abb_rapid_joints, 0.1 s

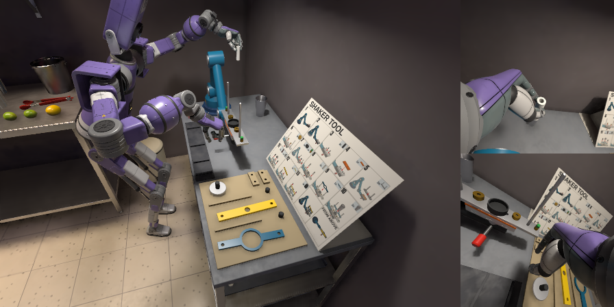R joints 106 72 -82 127 57 -69 55, 480 -239 188, 0 -1 -100, 100 8 0, 16, tips 15 25 124, 15 68 126, 6 43 74, -10 40 66. L joints 103 67 -48 105 72 -69 81, 587 272 405, 36 -61 -71, -86 -50 0, 7, tips 16 -30 124, 16 -59 126, 6 -45 63, -10 -44 55. Torso joints 432. Base. Camera 557 -1034 796, -1 76 -65, 100 1 -1
T_ROB_R: MoveAbsJ [106.3,71.9,-81.8,126.9,57.4,-68.6,55.5], vmax, fine, tool0;
T_ROB_R: g_MoveTo 15.9;
T_ROB_R: Set_thumb [15.3,24.9,124.4];
T_ROB_R: Set_index [15.0,68.3,125.7];
T_ROB_R: Set_middle [6.2,43.3,74.3];
T_ROB_R: Set_ring [-9.9,40.0,66.2];
T_ROB_L: MoveAbsJ [103.4,67.2,-48.0,104.9,72.2,-68.8,80.7], vmax, fine, tool0;
T_ROB_L: g_MoveTo 7.0;
T_ROB_L: Set_thumb [15.6,-29.9,124.2];
T_ROB_L: Set_index [15.7,-59.0,125.5];
T_ROB_L: Set_middle [6.4,-44.9,63.1];
T_ROB_L: Set_ring [-9.9,-43.6,55.5];
Set_torso [431.9];
Set_base [0.0,0.0,0.0];

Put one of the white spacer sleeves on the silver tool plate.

T_ROB_R: g_MoveTo 16.1;
T_ROB_R: Set_thumb [14.9,25.0,124.4];
T_ROB_R: Set_index [14.9,68.0,125.7];
T_ROB_R: Set_middle [6.3,43.5,74.2];
T_ROB_R: Set_ring [-9.9,40.2,65.8];
T_ROB_L: MoveAbsJ [107.7,66.5,-50.2,110.2,71.6,-72.2,87.2], vmax, fine, tool0;
T_ROB_L: g_MoveTo 0.0;
T_ROB_L: Set_thumb [17.6,-41.9,121.1];
T_ROB_L: Set_index [17.3,-47.8,121.6];
T_ROB_L: Set_middle [6.3,-44.9,63.1];
T_ROB_L: Set_ring [-9.9,-43.7,55.5];
